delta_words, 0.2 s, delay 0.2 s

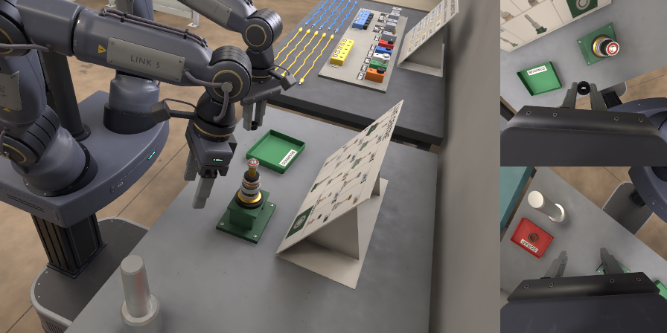R -60 484 517, -22 97 -7, -31 0 95, 64. L 49 513 785, 0 100 0, -78 0 -62, 23. Base. Camera 747, 5 64 77, 100 -8 0

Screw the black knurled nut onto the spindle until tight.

R left 24 up 1 near 40 tipaway 3 ccw 44 tipright 4 L right 5 up 1 near 82 ccw 10 close 23 B500500500
